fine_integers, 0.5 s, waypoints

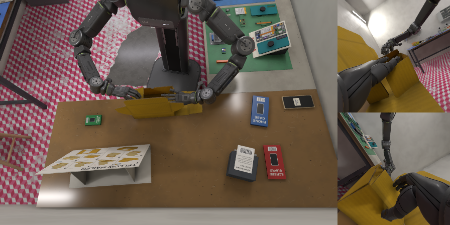R 528 -30 87, 18 58 -80, -24 81 53, 61, tips 13 3 104, 17 78 105, 3 76 105, -11 76 102, -23 74 92. L 461 168 24, -7 -57 -82, -37 77 -52, 40, tips 58 -74 72, 29 -122 80, 5 -132 82, -19 -124 80, -42 -106 65. Base. Camera 935 374 1089, -34 -19 -92, -25 96 -11
52835,-2974,8719,-2650,27502,8560,6098,1254,338,10433,1739,7831,10487,331,7562,10519,-1067,7577,10247,-2264,7422,9188,46128,16783,2395,5033,-27911,8652,4047,5758,-7387,7233,2870,-12182,7952,470,-13206,8193,-1900,-12355,7955,-4225,-10621,6518,0,0,0

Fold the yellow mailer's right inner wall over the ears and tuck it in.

53044,-3215,7461,-3042,27755,6510,2093,1370,2954,10172,1738,6096,10519,333,6560,10460,-1063,6881,10247,-2274,7044,9171,46070,16664,1862,5065,-27812,8613,4447,5854,-7042,7533,2885,-12233,7797,477,-13221,8191,-1928,-12476,7862,-4224,-10624,6314,-8,-8,-5
